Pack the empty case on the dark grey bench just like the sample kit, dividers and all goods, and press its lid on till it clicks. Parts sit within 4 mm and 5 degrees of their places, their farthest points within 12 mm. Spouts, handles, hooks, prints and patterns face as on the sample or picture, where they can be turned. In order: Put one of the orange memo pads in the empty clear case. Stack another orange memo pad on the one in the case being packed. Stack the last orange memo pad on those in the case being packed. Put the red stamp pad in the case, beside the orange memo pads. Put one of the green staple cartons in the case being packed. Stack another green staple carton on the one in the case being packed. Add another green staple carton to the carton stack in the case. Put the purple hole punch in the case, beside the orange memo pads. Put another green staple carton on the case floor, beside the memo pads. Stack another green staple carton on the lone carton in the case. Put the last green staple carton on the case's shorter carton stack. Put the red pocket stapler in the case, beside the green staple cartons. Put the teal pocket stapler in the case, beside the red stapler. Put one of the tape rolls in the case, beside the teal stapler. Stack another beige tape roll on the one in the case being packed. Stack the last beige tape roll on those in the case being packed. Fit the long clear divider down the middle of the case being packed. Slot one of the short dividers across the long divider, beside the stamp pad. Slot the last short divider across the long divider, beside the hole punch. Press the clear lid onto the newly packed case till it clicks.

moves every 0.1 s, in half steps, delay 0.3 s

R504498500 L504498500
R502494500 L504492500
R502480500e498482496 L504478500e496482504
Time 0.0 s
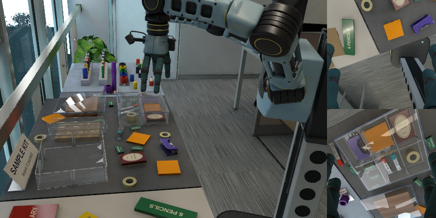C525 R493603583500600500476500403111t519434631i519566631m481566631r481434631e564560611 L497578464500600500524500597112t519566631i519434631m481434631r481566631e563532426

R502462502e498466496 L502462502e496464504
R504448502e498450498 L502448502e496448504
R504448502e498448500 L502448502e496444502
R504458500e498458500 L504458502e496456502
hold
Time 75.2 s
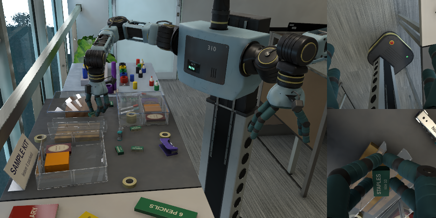C525 R438641535500600501577501436000t519495630i519508630m481517631r481482631e447570609 L577597427500600500400500508112t519566631i519434631m481434631r481566631e643537465

R505496348498440500500
R506498346498440500500
R506498346498440500500
R506498346496442500500
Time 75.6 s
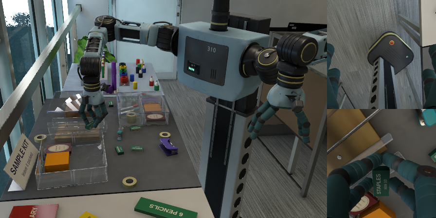C525 R438641511500600501593500464000t519495630i519508630m481517631r481481631e439567585 L577597427500600500400500508112t519566631i519434631m481434631r481566631e643538466

R505498348496442502500e525512353
R505500360496446502500e535512364
R504502376498450502500e542512376 Le498496496
R503512400498460502500
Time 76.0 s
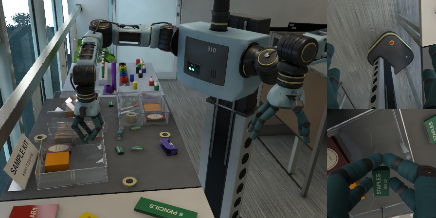C525 R439641487501600501600499495000t519495630i519508630m481517631r481481631e440568561 L577597427500600500400500508112t519566631i519434631m481434631r481566631e643538466

R502520422498470502500
R500530450496480502500
R499534474
R496526492
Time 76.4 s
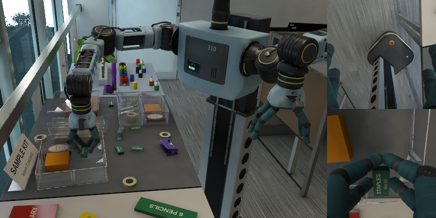C525 R439642469500600501598499519000t519495630i519508630m481517631r481481631e446570543 L577598427500600500400500508112t519566631i519434631m481434631r481566631e643537466

hold
hold
R500502502500500500500t500502499
hold
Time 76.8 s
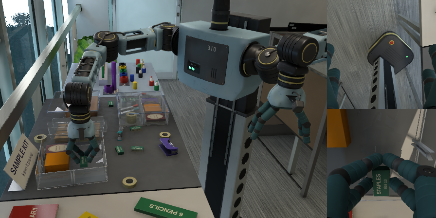C525 R439646465500600500597500523000t519495630i519508630m481517631r481481631e449573539 L577597427500600500400500508112t519566631i519434631m481434631r481566631e643537466

hold
hold
hold
R500498504
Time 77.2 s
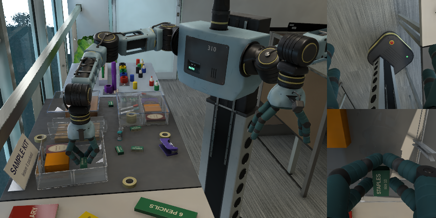C525 R439647465500600500597500523000t519495630i519508630m481517631r481481631e449574539 L577598427500600500400500508112t519566631i519434631m481434631r481566631e643537466

R500506504
R500518504
R500538506
R500554506
R500558506
R502550504
R500532504
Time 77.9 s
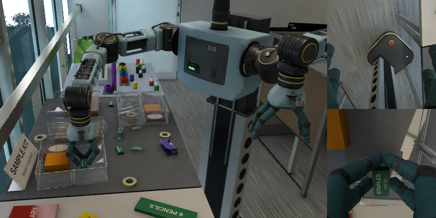C525 R439650466500600500597500523000t519495630i519508630m481517631r481481631e449576539 L577598427500600500400500508112t519566631i519434631m481434631r481566631e643537466

hold
R500506502
hold
hold
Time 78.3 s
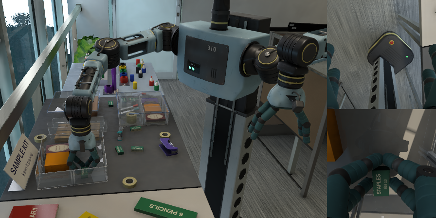C525 R439658466500600500597500524000t519495630i519508630m481517631r481481631e450580538 L577598427500600500400500508112t519566631i519434631m481434631r481566631e643537466

hold
hold
Ri500496498
R500498504
R500496506
Ri500497499
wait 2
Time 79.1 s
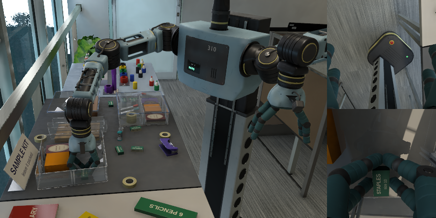C525 R439659466500600500597500523000t519495630i519508630m481517631r481481631e450580538 L577598427500600500400500508112t519566631i519434631m481434631r481566631e643537466

hold
Rt500501500i500498500
Rt500493500i500505500m500499499r500501499
Rt500485501i500512501m500503500r500498500
Rt500484500i500514500m500505500r500497500
Ri500510500r500497500
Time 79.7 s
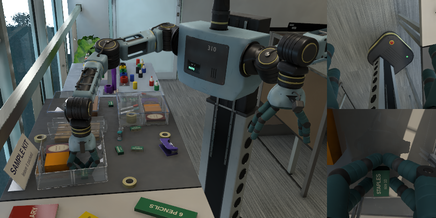C525 R439658466500600500597500523000t519494631i519509631m481517631r481481631e450580538 L577598427500600500400500508112t519566631i519434631m481434631r481566631e643537466

Ri500505500
Rt500499500r500499500
hold
hold
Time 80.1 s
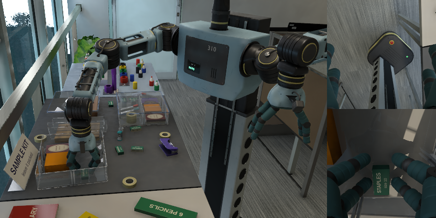C525 R439658466500600500597500523027t519478631i519522631m481522631r481478631e450580538 L577598427500600500400500508112t519566631i519434631m481434631r481566631e643537466

hold
R500494502
R500482502
R500460502e496472504
R502434504
R502420504
R504418506500498500500
R509430514
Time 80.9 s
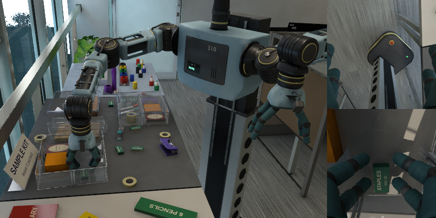C525 R439655466500600500597500523027t519478631i519522631m481522631r481478631e449577539 L577598427500600500400500508112t519566631i519434631m481434631r481566631e643537466

R519450529500496500500
R532470550500494502500
R548486572498492504500e468474571
R567494597498490506500e466476586
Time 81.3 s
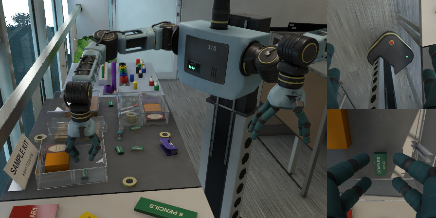C525 R440643467500600500597500524027t519478631i519522631m481522631r481478631e447571543 L577598427500600500400500508112t519566631i519434631m481434631r481566631e643537465

R582500618498488506500e469476593
R588500622500488504500e473482595
R582500616500488504500e482486581
R569510600500490502500e489490564
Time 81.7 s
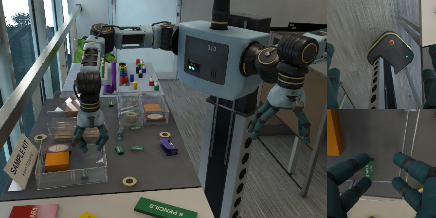C525 R447640478497600498596504528027t519478631i519522631m481522631r481478631e442566555 L577598427500600500400500508112t519566631i519434631m481434631r481566631e643538466

R556526581500492502500e494504544
R541538558
R526542535502496500500
R513536519
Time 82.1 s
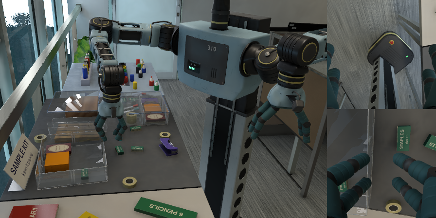C525 R460641495494600497594507534027t519478631i519522631m481522631r481478631e439565567 L577598427500600500400500508112t519566631i519434631m481434631r481566631e643537465

hold
hold
hold
hold
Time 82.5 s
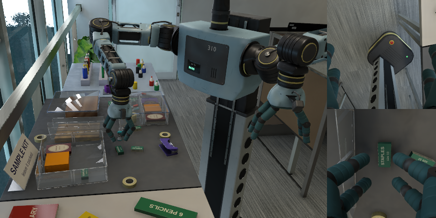C525 R464647500493600497593507536027t519478631i519522631m481522631r481478631e439567568 L577598427500600500400500508112t519566631i519434631m481434631r481566631e643537465

R500512502
R502528500
R502548500
R502560500
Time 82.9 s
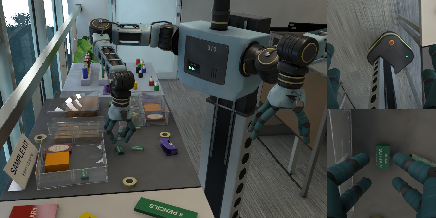C525 R464648500494600498593507536027t519478631i519522631m481522631r481478631e439567568 L577597427500600500400500508112t519566631i519434631m481434631r481566631e643537465

R502556500
R500542502
R500526502
hold
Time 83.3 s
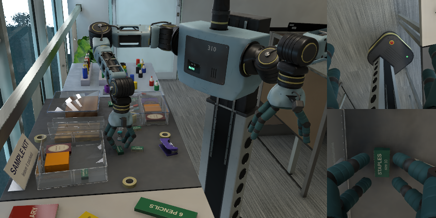C525 R464656500494600498593507536027t519478631i519522631m481522631r481478631e439571566 L577598427500600500400500508112t519566631i519434631m481434631r481566631e643537465

hold
hold
Ri500501500
hold
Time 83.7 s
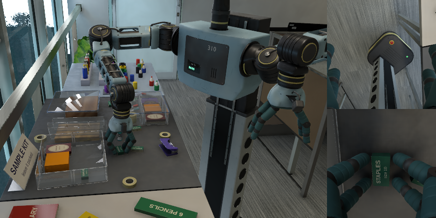C525 R464659500494600498593507536027t519478631i519521631m481522631r481478631e439573565 L577597427500600500400500508112t519566631i519434631m481434631r481566631e643537465

Rt500504500i500496500m500496500r500505500
hold
Rt500504500
Rt500504500i500496500m500495500r500505500
Rt500499500i500501500r500502500
Rt500502499i500496499m500496499r500503499
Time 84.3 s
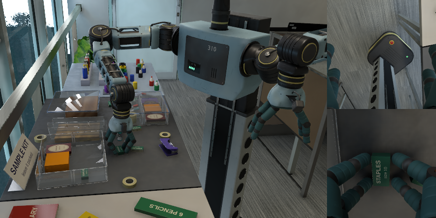C525 R464659500494600498593507536021t519481631i519519631m481520631r481482631e439573565 L577598427500600500400500508112t519566631i519434631m481434631r481566631e643537465

Rt500506497i500489496m500490496r500510496
Rt500511496i500483493m500483493r500516493
R500498502t500511496i500482493m500482493r500517493
R500490502m500483494
R500476502
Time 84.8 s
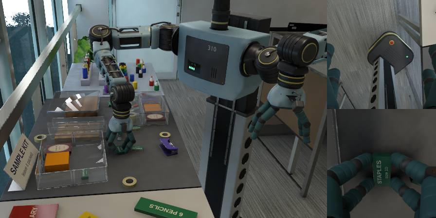C525 R464659500494600498593507536018t519483630i519517630m481518630r481484631e439573565 L577598427500600500400500508112t519566631i519434631m481434631r481566631e643537465

R500454502i500484494m500484494
R500432502e500464510
R498420496500502500500
R493416488
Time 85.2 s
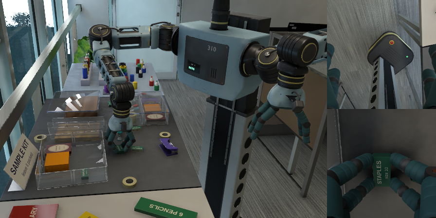C525 R464657500494600498593507536017t519483630i519517630m481518630r481484630e439572566 L577598427500600500400500508112t519566631i519434631m481434631r481566631e643537465

R483432469500504500500
R470450450500504500500
R456472426500508500500
R442486407500508500500
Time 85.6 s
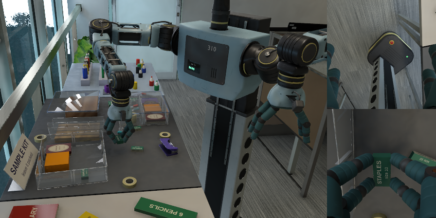C525 R463644498493600497593507535017t519483630i519517630m481518630r481484630e439566567 L577597427500600500400500508112t519566631i519434631m481434631r481566631e643537465

R433494387500510500500e522508415
R426498376498512500500e531512403
R430498380498512502500
R435500393498510502500
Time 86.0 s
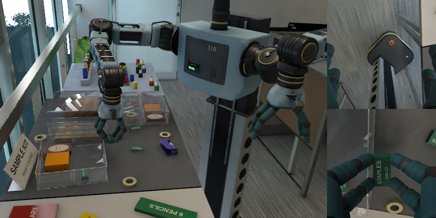C525 R455641485494600499595506531017t519483630i519517630m481518630r481484630e441566558 L577597427500600500400500508112t519566631i519434631m481434631r481566631e643537465

R448510413498508502500
R459522434498506502500
R472532457
R485534477
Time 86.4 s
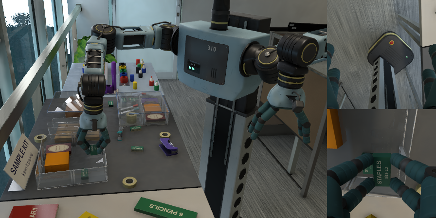C525 R444641467494600499596506526017t519483630i519517630m481518630r481484630e447569542 L577598426500600500400500508112t519566631i519434631m481434631r481566631e643537466

R492526492
hold
hold
R500502502498500502500
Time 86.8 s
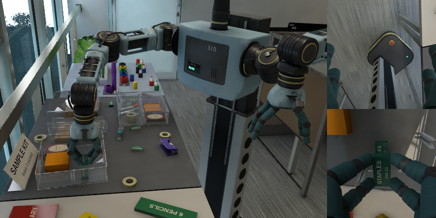C525 R441646461494600499597506524017t519483630i519517630m481518630r481484630e451573536 L577598427500600500400500508112t519566631i519434631m481434631r481566631e643537466

R500500502
hold
R500500502
R500508504
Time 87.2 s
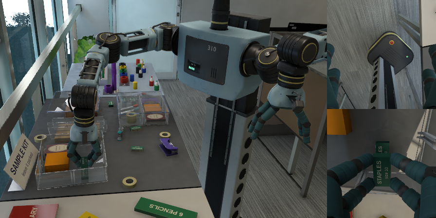C525 R441647461493600498597507524017t519483630i519517630m481518630r481484630e451574536 L577598427500600500400500508112t519566631i519434631m481434631r481566631e643537466

R500520504
R500534504
R500544502
R500540502
R498532502
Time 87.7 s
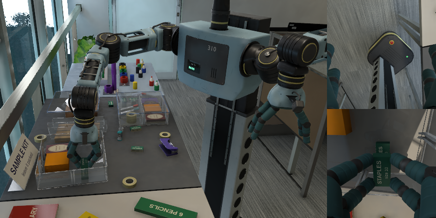C525 R440649461493600498597507524017t519483630i519517630m481518630r481484630e451575536 L577598427500600500400500508112t519566631i519434631m481434631r481566631e643537466

hold
R500508504
hold
hold
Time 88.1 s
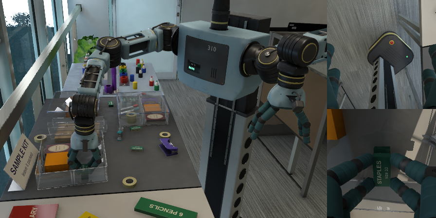C525 R440655461493600498597507524017t519483630i519517630m481518630r481484630e452578535 L577598427500600500400500508112t519566631i519434631m481434631r481566631e643537466

hold
Rt500507498i500488496m500487495r500513495
Rt500502500i500496499m500496499r500504499
Rt500499500i500501500m500501500r500499500
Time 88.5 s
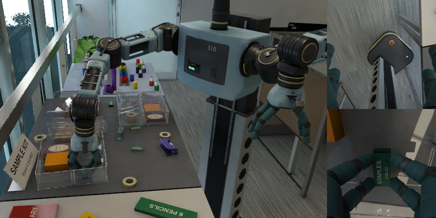C525 R440656461493600498597507524017t519483630i519517630m481518630r481484630e452578535 L577598427500600500400500508112t519566631i519434631m481434631r481566631e643537466

Rt500497500i500503500m500503500r500497500
hold
hold
R500496502r500498500
R500486502t500499500i500501500r500498500
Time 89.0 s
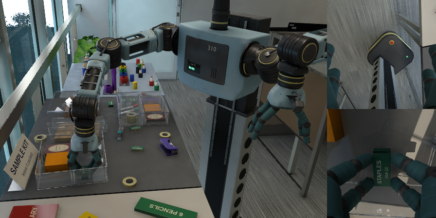C525 R440655461493600498597507524022t519481630i519520631m481520631r481481631e452578535 L577598427500600500400500508112t519566631i519434631m481434631r481566631e643537466

R500470502m500501500r500498500e498478498
R502442502
R500414502t500499500i500501500
R500380504
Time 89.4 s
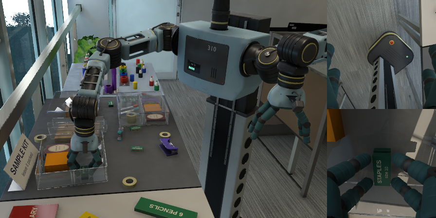C525 R440655461493600498597507524025t519480630i519521631m481521631r481480631e452577536 L577598427500600500400500508112t519566631i519434631m481434631r481566631e643537466

R500356504t500499500
R502350504t500499500e498428508
R502360504
R502390504
